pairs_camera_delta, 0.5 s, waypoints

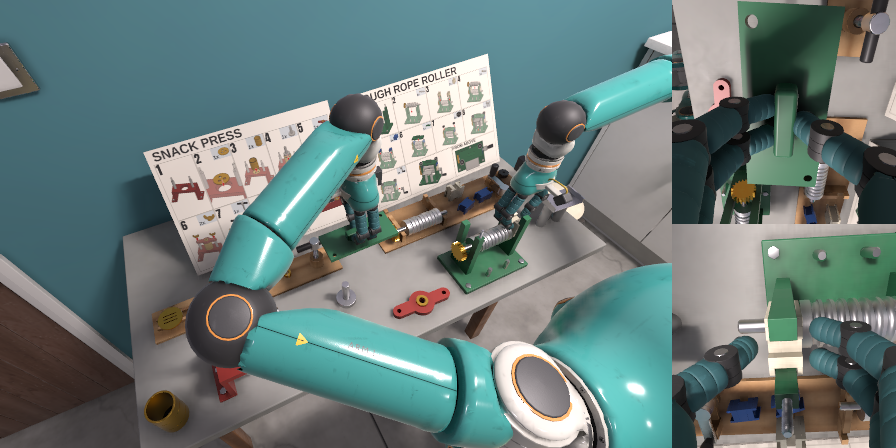R 392 -17 796, 5 66 75, -91 34 -24, 34, tips 0 -26 145, 12 25 147, -12 25 147. L 41 9 680, 6 63 77, -41 -69 60, 8, tips 0 13 145, 12 -12 146, -12 -11 146. Base. Camera 726, -5 -65 -75

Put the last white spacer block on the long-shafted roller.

R: position x=-13 y=-67 z=-45 rotation rx=+0.8 ry=+7.3 rz=+8.7 grip=+1 thumb thumb_x=+0 thumb_y=+0 thumb_z=+0 index index_x=+0 index_y=+0 index_z=+0 middle middle_x=+0 middle_y=+1 middle_z=+0 | L: position x=+0 y=+0 z=-1 grip=-8 thumb thumb_x=+0 thumb_y=-23 thumb_z=-11 index index_x=+0 index_y=+22 index_z=-11 middle middle_x=+0 middle_y=+22 middle_z=-11 | base forward=+0 left=+0 turn_left=+0.0
